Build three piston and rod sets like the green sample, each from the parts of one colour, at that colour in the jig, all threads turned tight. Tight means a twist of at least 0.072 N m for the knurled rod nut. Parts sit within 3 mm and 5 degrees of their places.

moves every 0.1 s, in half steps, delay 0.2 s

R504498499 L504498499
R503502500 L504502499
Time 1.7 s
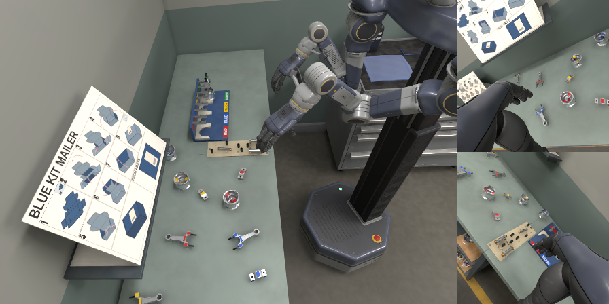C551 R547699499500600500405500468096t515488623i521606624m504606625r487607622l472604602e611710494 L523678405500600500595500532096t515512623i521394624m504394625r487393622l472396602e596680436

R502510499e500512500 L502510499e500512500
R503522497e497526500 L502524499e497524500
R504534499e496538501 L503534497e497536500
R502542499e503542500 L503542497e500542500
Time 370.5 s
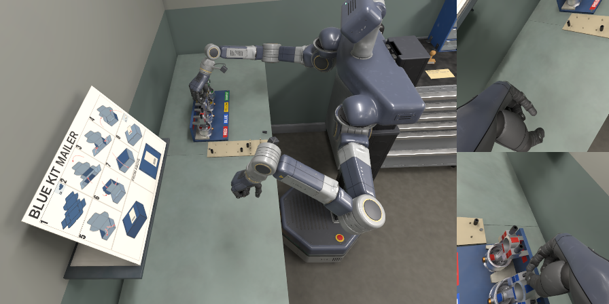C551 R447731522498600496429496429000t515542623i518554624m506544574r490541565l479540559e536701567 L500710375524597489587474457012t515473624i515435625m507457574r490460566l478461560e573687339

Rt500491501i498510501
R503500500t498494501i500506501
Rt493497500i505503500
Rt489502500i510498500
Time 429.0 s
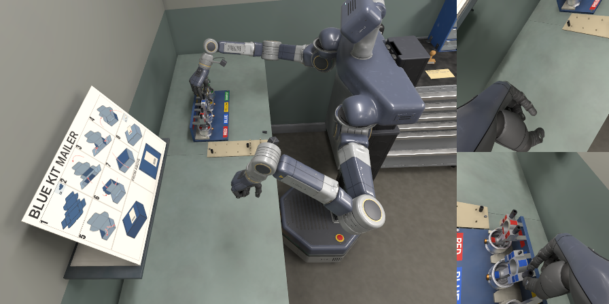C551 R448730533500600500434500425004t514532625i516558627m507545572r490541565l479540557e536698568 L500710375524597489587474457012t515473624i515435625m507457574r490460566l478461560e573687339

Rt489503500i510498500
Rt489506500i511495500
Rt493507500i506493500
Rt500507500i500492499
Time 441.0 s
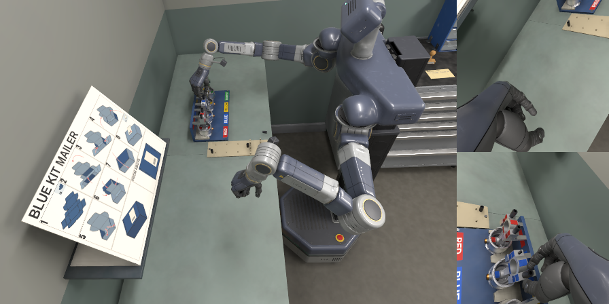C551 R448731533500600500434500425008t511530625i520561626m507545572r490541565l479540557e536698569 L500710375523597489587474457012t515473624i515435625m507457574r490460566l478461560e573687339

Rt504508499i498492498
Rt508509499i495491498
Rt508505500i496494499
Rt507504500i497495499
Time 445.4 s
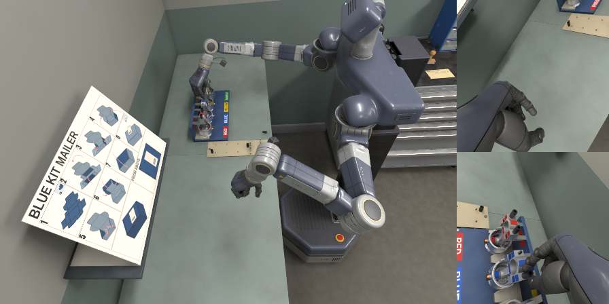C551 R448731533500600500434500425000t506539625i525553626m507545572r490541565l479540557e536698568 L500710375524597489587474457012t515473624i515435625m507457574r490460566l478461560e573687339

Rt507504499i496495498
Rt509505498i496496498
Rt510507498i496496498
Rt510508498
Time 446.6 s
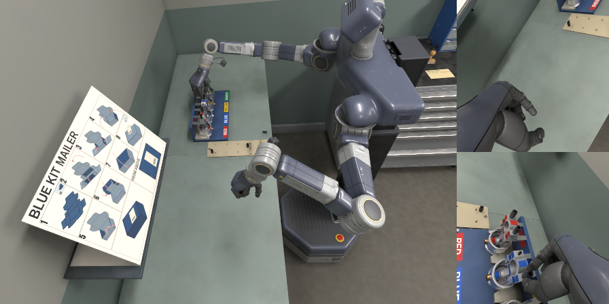C551 R448731533500600500434500425005t515531625i516557627m507545572r490541565l479540557e536698568 L500710375524597489587474457012t515473624i515435625m507457574r490460566l478461560e573687339

Rt489506500i509496500
Rt496507500i504494500
Rt503508499i498492498
Rt508509499i495491497
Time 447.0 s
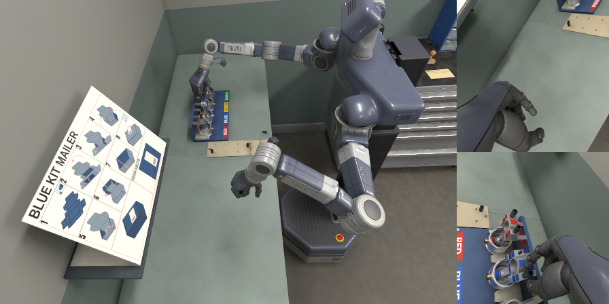C551 R448731533500600500434500425004t504533625i526558627m507545572r490541565l479540557e536698569 L500710375524597489587474457012t515473624i515435625m507457574r490460566l478461560e573687339

Rt508506500
Rt507504500i497495499
Rt507504499
Rt508504499i497495498
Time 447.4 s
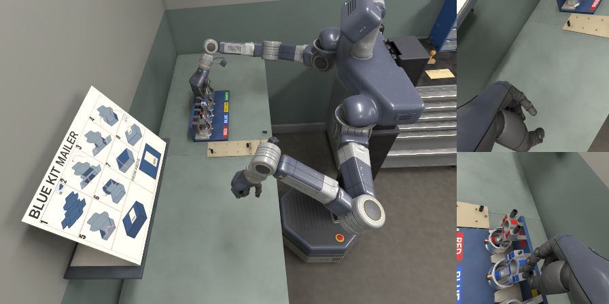C551 R448731533500600500434500425000t506538625i525553626m507545572r490541565l479540557e536698568 L500710375524597489587474457012t515473624i515435625m507457574r490460566l478461560e573687339

Rt508505498i496495497
Rt508506498i495495497
Rt509507498
Ri497493498
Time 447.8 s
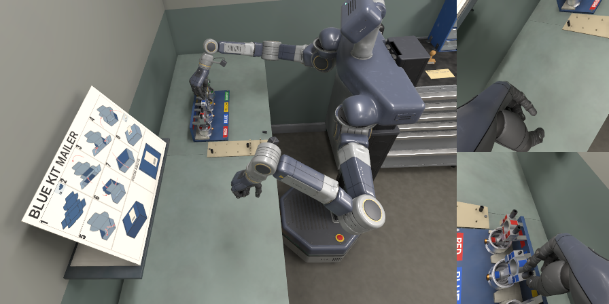C551 R448731533500600500434500425000t508536625i522555626m507545572r490541565l479540557e536698568 L500710375524597489587474457012t515473624i515435625m507457574r490460566l478461560e573687339

Rt508508498
Rt504500500i498500500
Rt503497500i499503500
Rt502495499i499505499
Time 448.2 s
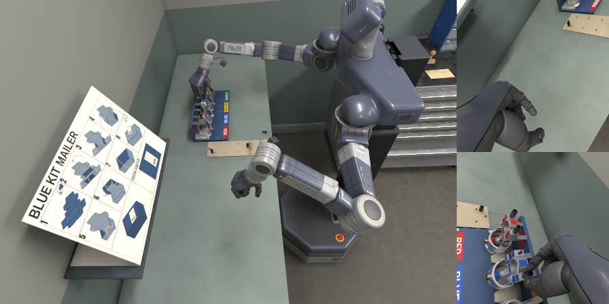C551 R448731533500600500434500425002t513534625i517557627m507545572r490541565l479540557e536698568 L500710375524597489587474457012t515473624i515435625m507457574r490460566l478461560e573687339

Rt499497499i501504499
Rt493499500i505501500
Rt489503500i509498500
Rt489506500i511494500
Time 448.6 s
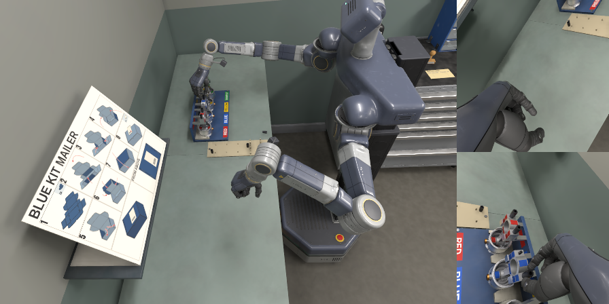C551 R448731533500600500434500425007t516531625i516560626m507545572r490541565l479540557e536698568 L500710375524597489587474457012t515473624i515435625m507457574r490460566l478461560e573687339

Rt494507500i507494500
Rt500507500i500493500
Rt506509499i496491498
Rt508508499i495490498
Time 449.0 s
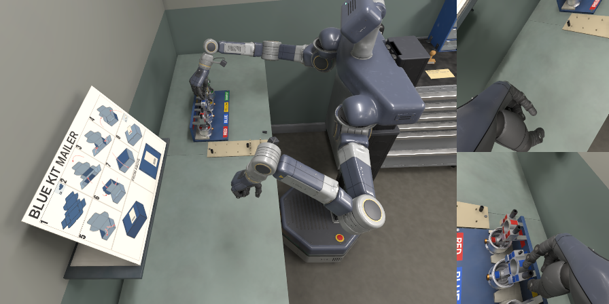C551 R448731533500600500434500425001t503534625i528557626m507545572r490541565l479540557e536698568 L500710375524597489587474457012t515473624i515435625m507457574r490460566l478461560e573687339

Rt507504499i496495498
Rt507504499
Rt507504499i496495498
Rt508505499i497495498
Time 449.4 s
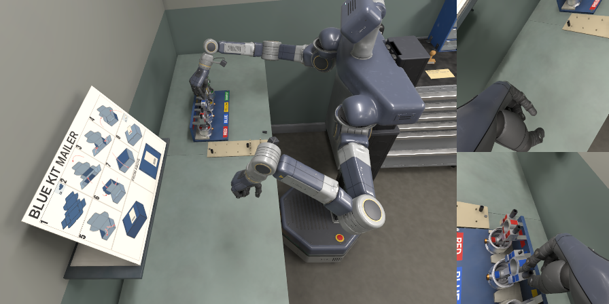C551 R448731533500600500434500425000t506539625i525553626m507545572r490541565l479540557e536698568 L500710375524597489587474457012t515473624i515435625m507457574r490460566l478461560e573687339

Rt508505499i496495498
Rt509506498i496494497
hold
Rt508508497i498492497
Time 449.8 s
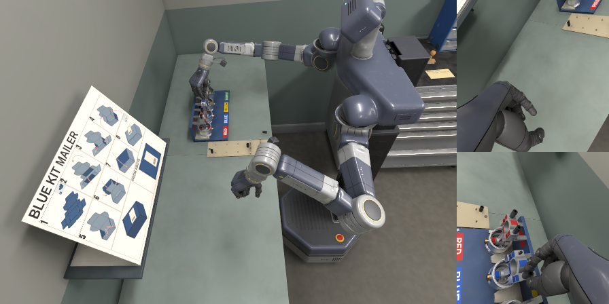C551 R448731533500600500434500425000t508536625i521556627m507545572r490541565l479540557e536698568 L500710375524597489587474457012t515473624i515435625m507457574r490460566l478461560e573687339

hold
Rt503499500i499502500
Rt502496500i499505500
Rt501496500i500505500
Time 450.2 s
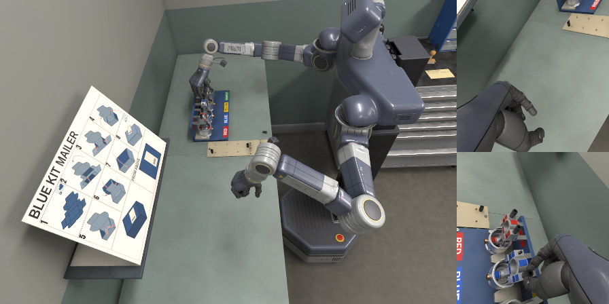C551 R448731533500600500434500425002t514534625i516557626m507545572r490541565l479540557e536698568 L500710375524597489587474457012t515473624i515435625m507457574r490460566l478461560e573687339

Rt496497500i504503500
Rt491501500i509499500
Rt488505500i511495500
Rt491507500i508493500
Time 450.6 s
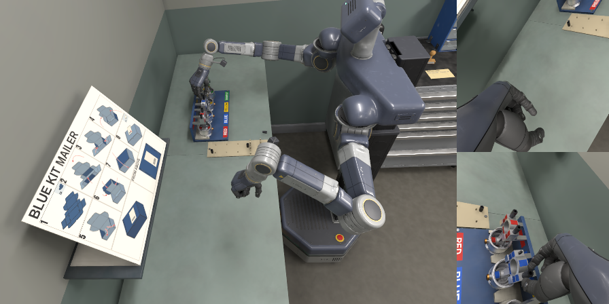C551 R448731533500600500434500425008t516530625i516561626m507545572r490541565l479540557e536698568 L500710375524597489587474457012t515473624i515435625m507457574r490460566l478461560e573687339

Rt497507499i502493499
Rt504508499i497492498
Rt508509499i495491498
Rt508505500i496494499
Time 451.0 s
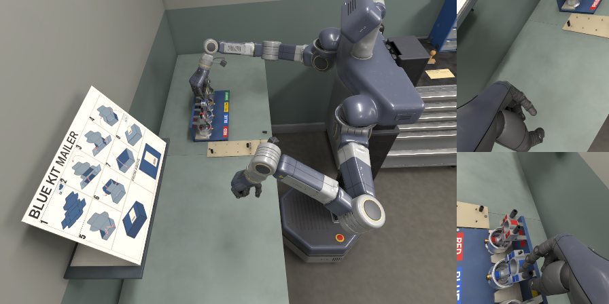C551 R448731533500600500434500425000t503536625i527555626m507545572r490541565l479540557e536698568 L500710375524597489587474457012t515473624i515435625m507457574r490460566l478461560e573687339

Rt507504500i497495499
Rt507504499i497495498
Rt508504499i497495498
Rt509505498i496495497
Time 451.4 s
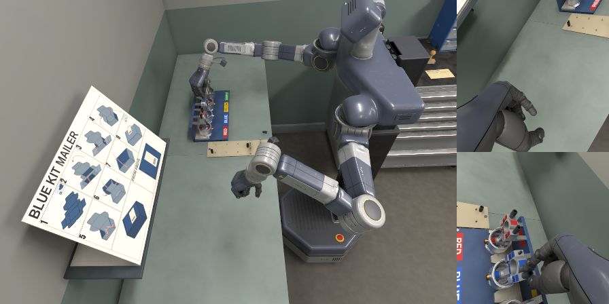C551 R448731533500600500434500425000t506538625i524554627m507545572r490541565l479540557e536698568 L500710375524597489587474457012t515473624i515435625m507457574r490460566l478461560e573687339

Rt509506498i496495497
Rt509506498i496494497
Rt508507498i497493498
Rt507508498
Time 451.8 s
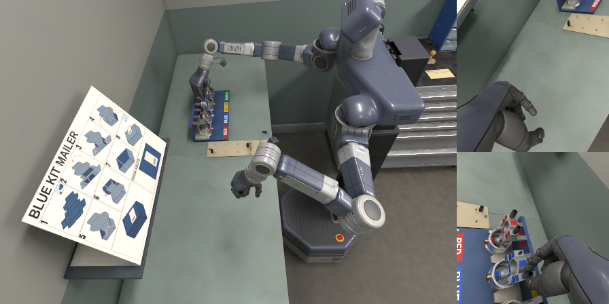C551 R448731533500600500434500425000t509535625i520556626m507545572r490541565l479540557e536698568 L500710375524597489587474457012t515473624i515435625m507457574r490460566l478461560e573687339

Rt503499500i498501500
Rt502497500i499503500
Rt502496500i500505500
Rt498497500i502503500
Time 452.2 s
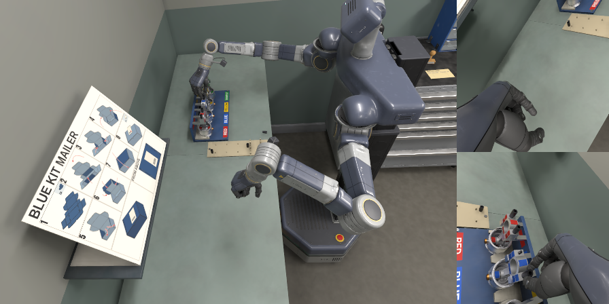C551 R448731533500600500434500425002t514534625i516558627m507545572r490541565l479540557e536698568 L500710375524597489587474457012t515473624i515435625m507457574r490460566l478461560e573687339

Rt493499500i507501500
Rt489503500i510497500
Rt489506500i510494500
Rt495507499i505494499
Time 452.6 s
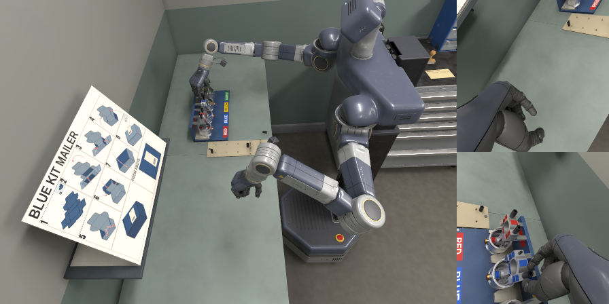C551 R448731533500600500434500425008t514530625i517562627m507545572r490541565l479540557e536698568 L500710375524597489587474457012t515473624i515435625m507457574r490460566l478461560e573687339

Rt501508499i499492498
Rt507509499i495491498
Rt507508499i495492498
Rt508504500i497495499
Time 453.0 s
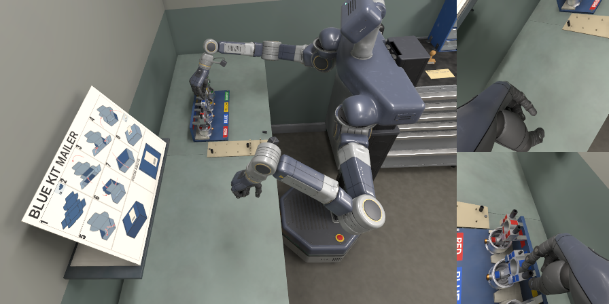C551 R448731533500600500434500425000t504537625i527554626m507545572r490541565l479540557e536698568 L500710375524597489587474457012t515473624i515435625m507457574r490460566l478461560e573687339

Ri497495498
Rt508504499i497495498
Rt508505498i496495497
Rt509505498
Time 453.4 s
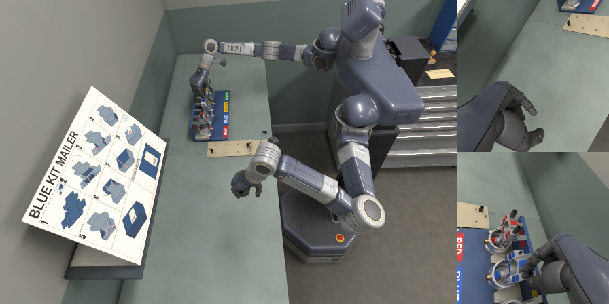C551 R448731533500600500434500425000t506538625i524554627m507545572r490541565l479540557e536698568 L500710375524597489587474457012t515473624i515435625m507457574r490460566l478461560e573687339

Rt509506498i496494497
Rt509507498i497493498
hold
hold
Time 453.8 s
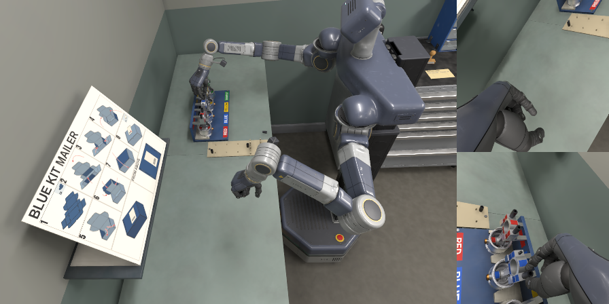C551 R448731533500600500434500425001t510535625i519556626m507545572r490541565l479540557e536698568 L500710375524597489587474457012t515473624i515435625m507457574r490460566l478461560e573687339

Rt503498500i499502500
Rt502495500i499505500
Rt500496500i500505500
R503500500t495498500i504502500
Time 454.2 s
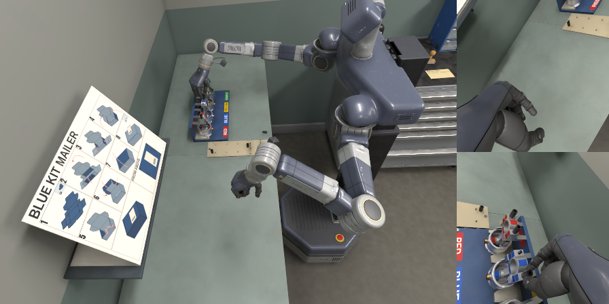C551 R448731533500600500434500425003t514533625i516557627m507545572r490541565l479540557e536698568 L500710375524597489587474457012t515473624i515435625m507457574r490460566l478461560e573687339

Rt490502500i509498500
Rt489505500i511495500
Rt492507499i507494499
Rt499508499i502493499
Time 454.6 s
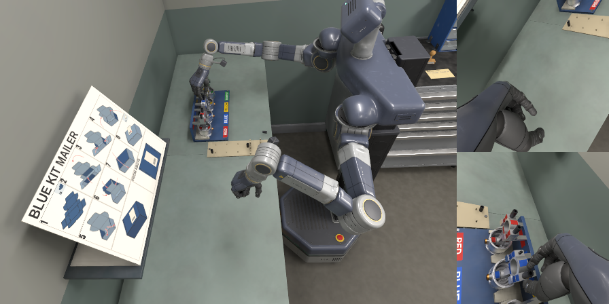C551 R448731533500600500434500425008t511530625i520561627m507545572r490541565l479540557e536698568 L500710375524597489587474457012t515473624i515435625m507457574r490460566l478461560e573687339

Rt505509499i497492498
Rt508509499i495491498
Rt508505500i496494499
Ri497495499
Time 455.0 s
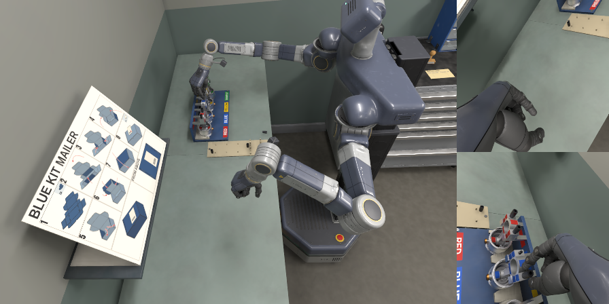C551 R448731533500600500434500425000t504537624i527554626m507545572r490541565l479540557e536698568 L500710375524597489587474457012t515473624i515435625m507457574r490460566l478461560e573687339

Rt507504499i497495498
Rt507504499i496495498
Rt509505498i496495497
Ri496495498
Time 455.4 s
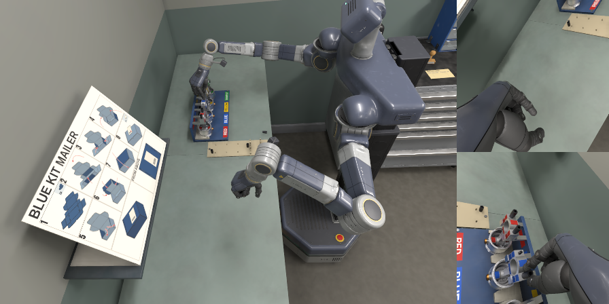C551 R448731533500600500434500425000t507537625i523554627m507545572r490541565l479540557e536698568 L500710375524597489587474457012t515473624i515435625m507457574r490460566l478461560e573687339

Rt510508498i497495498
Ri497495498
Rt508510497
Rt504501499i498504500
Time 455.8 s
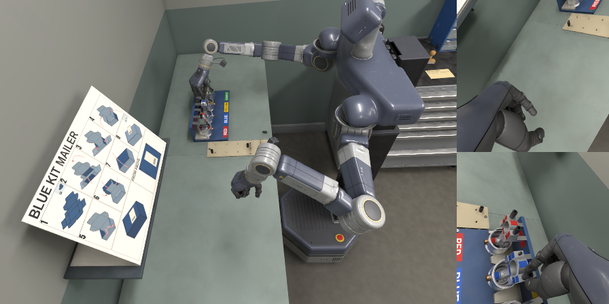C551 R448731532500600500434500424001t510533625i518554626m507545572r490541565l479540557e536698568 L500710375524597489587474457012t515473624i515435625m507457574r490460566l478461560e573687339

Rt503498499i499507500
Rt502497500i499507500
Rt498498500i502506500
Rt492501500i507503499
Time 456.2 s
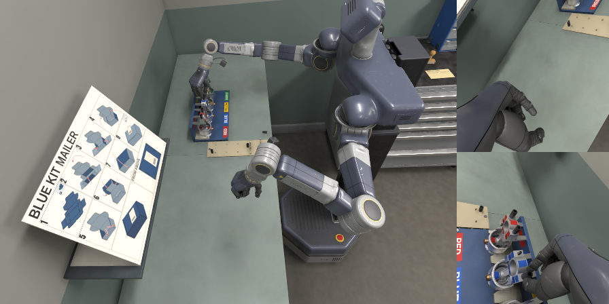C551 R448731533500600500434500425004t514531625i516556627m507545572r490541565l479540557e536698568 L500710375524597489587474457012t515473624i515435625m507457574r490460566l478461560e573687339

Rt489505500i511500499
Rt490507500i510497499
Rt496507499i504495499
Rt503508499i498492499
